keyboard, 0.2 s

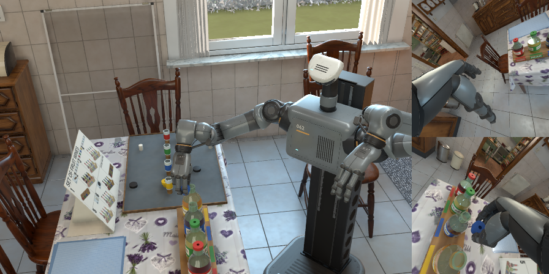R -124 1072 1362, 0 100 0, -26 0 -96, 27, tips 17 22 124, 25 66 125, 6 65 125, -14 42 57. L 392 862 1085, -1 100 0, 78 1 62, 96, tips 17 13 122, 29 -106 123, 6 -107 125, -18 -107 121. Base. Camera 1321, -2 53 85, 100 4 0

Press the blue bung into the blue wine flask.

R> d19 f3 s27 q1 x15
